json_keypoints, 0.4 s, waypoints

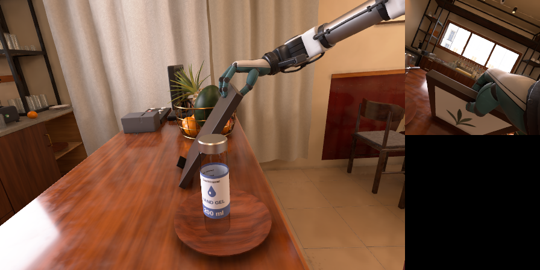R 103 -692 226, 52 -22 -82, 60 -59 54, 14, tips 15 33 124, 20 62 125, 4 62 125, -13 62 122. Camera 575 -294 325, -63 -71 -32, -73 68 -7
{"arm": {"points": [40.7, -665.5, 324.7, 93.3, -682.0, 216.7, 113.7, -702.2, 235.2], "thumb": [15.2, 32.6, 124.1], "index": [20.3, 61.6, 124.9], "middle": [3.6, 61.8, 124.9], "ring": [-12.8, 61.9, 121.6]}}

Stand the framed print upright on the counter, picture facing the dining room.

{"arm": {"points": [114.0, -738.7, 368.7, 147.5, -736.1, 253.1, 161.5, -749.6, 258.6], "thumb": [18.4, 62.5, 110.7], "index": [19.9, 46.4, 119.4], "middle": [4.2, 52.3, 121.4], "ring": [-11.8, 59.1, 120.1]}}
